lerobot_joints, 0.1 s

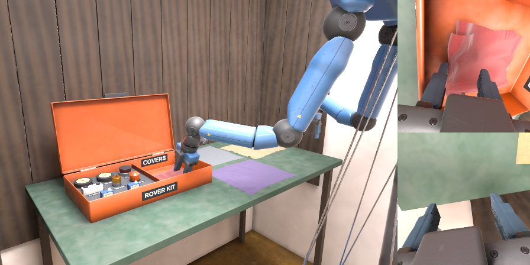R joints 16 7 106 0 -112 -106, 454 -322 107, 0 0 -100, 100 1 0, 80. L joints 35 16 81 14 -77 54, 542 477 56, 40 0 -91, 91 0 40, 46. Torso joints 735. Base. Camera -348 1118 492, 75 -62 -24, -63 -77 1
{"right_j1.pos": 15.9, "right_j2.pos": 6.9, "right_j3.pos": 105.6, "right_j4.pos": 0.0, "right_j5.pos": -112.3, "right_j6.pos": -106.2, "right_grip.pos": 85, "left_j1.pos": 35.0, "left_j2.pos": 15.6, "left_j3.pos": 81.1, "left_j4.pos": 13.6, "left_j5.pos": -77.0, "left_j6.pos": 54.2, "left_grip.pos": 49, "t1.pos": 734.9, "forward.pos": 0.0, "left.pos": 0.0, "turn_left.pos": 0.0}

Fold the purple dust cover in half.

{"right_j1.pos": 10.5, "right_j2.pos": 5.4, "right_j3.pos": 107.4, "right_j4.pos": 0.0, "right_j5.pos": -112.7, "right_j6.pos": -100.4, "right_grip.pos": 53, "left_j1.pos": 35.6, "left_j2.pos": 15.0, "left_j3.pos": 86.4, "left_j4.pos": 13.8, "left_j5.pos": -81.7, "left_j6.pos": 54.9, "left_grip.pos": 55, "t1.pos": 734.9, "forward.pos": 0.0, "left.pos": 0.0, "turn_left.pos": 0.0}
